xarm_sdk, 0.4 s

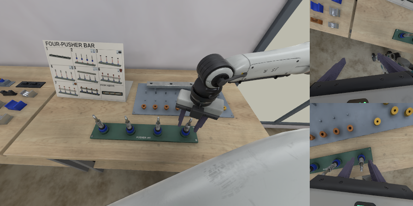R 302 -229 73, 0 0 -100, -67 -74 0, 54. L 392 442 257, 0 0 -100, 0 -100 0, 128. Base. Head -20 50. Camera 143 -26 479, 60 -22 -77, -34 -94 0
right.set_servo_cartesian([302.2, -228.7, 73.1, 179.9, 0.0, -42.3])
right.set_gripper_position(358)
left.set_servo_cartesian([391.7, 442.4, 256.6, 180.0, 0.0, 0.0])
left.set_gripper_position(850)
base.move(0.0, 0.0, 0.0)
head.move(-20.0, 49.9)

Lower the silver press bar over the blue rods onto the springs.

right.set_servo_cartesian([310.7, -232.8, 75.5, 179.9, 0.0, -44.3])
right.set_gripper_position(372)
left.set_servo_cartesian([391.4, 442.5, 256.7, 180.0, 0.0, 0.0])
head.move(-19.9, 49.9)
